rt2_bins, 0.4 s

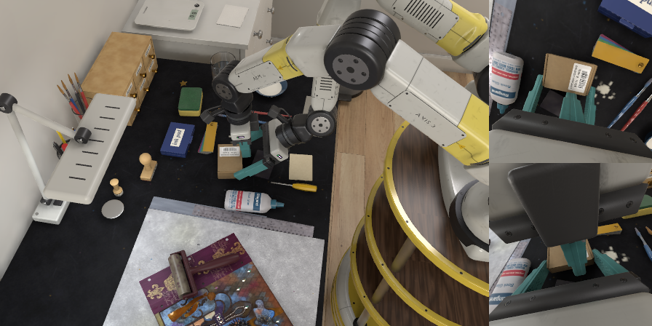R 659 -51 24, 77 16 -61, 20 -98 0, 99. L 644 -69 35, -11 -2 -99, 20 -98 -1, 0. Camera 508 679 993, 11 -59 -80, -98 -18 -1

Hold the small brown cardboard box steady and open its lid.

0 128 127 128 128 128 128 31 130 129 140 128 128 128 255
